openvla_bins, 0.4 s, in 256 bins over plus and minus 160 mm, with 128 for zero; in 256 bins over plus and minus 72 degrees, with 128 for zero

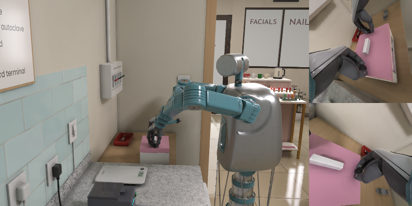R 6 189 1707, -1 98 20, -90 -10 42, 17, tips 15 31 124, 22 62 125, 4 64 125. L 3 224 1532, -1 98 20, 62 16 -76, 18, tips 16 -31 124, 21 -63 125, 4 -64 125. Base. Camera 1508, 1 -98 -20

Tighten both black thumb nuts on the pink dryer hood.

127 128 128 128 173 137 7 129 128 128 128 128 128 128 128 128 128 127 127 128 171 137 7 128 128 128 128 128 128 128 128 128 128 128 128
